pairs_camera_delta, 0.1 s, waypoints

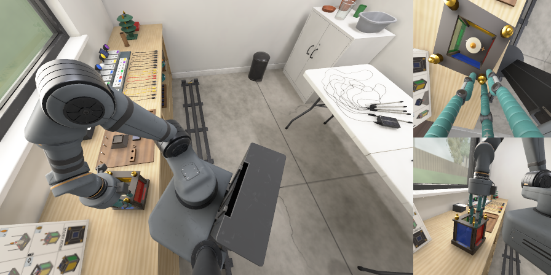R -331 260 618, 0 54 84, 38 -78 50, 31. Base. Camera 838, 0 -53 -85

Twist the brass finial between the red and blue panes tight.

position x=+0 y=+0 z=+1 rotation rx=+0.0 ry=-14.0 rz=-22.5 grip=-31 | base forward=+0 left=+0 turn_left=+0.0
